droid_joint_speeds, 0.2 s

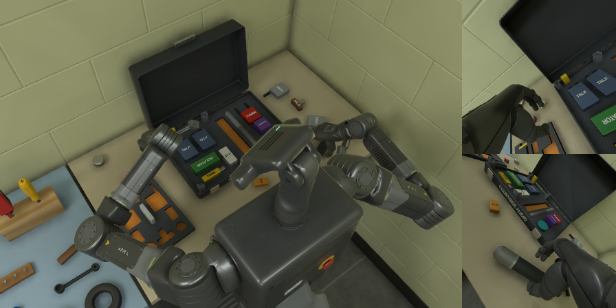R joints -41 41 41 125 70 -66 -25, 255 -424 51, 0 0 -100, 93 36 0, 54, tips 15 12 125, 24 81 126, 6 82 125, -10 40 66, -22 39 59. L joints 63 24 -65 105 33 -94 65, 502 55 154, 0 0 -100, -100 0 0, 34, tips 15 -22 124, 24 -71 125, 6 -71 125, -10 -40 66, -21 -39 59. Torso joints 353. Base. Camera -258 328 1268, 46 -33 -82, -59 -81 0

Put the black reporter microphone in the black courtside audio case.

[0.04, -0.05, -0.17, -0.11, -0.09, 0.12, -0.08, 0.55, -0.001, 0.036, 0.000, 0.000, -0.026, 0.000, 0.000, -0.025, 0.000, 0.000, 0.000, 0.000, 0.000, 0.000, 0.000, 0.00, 0.00, 0.00, 0.00, 0.00, 0.00, 0.00, 0.64, 0.000, 0.000, 0.000, 0.000, 0.000, 0.000, 0.000, 0.000, 0.000, 0.000, 0.000, 0.000, 0.000, 0.000, 0.000, 0.000, 0.000, 0.000, 0.00]
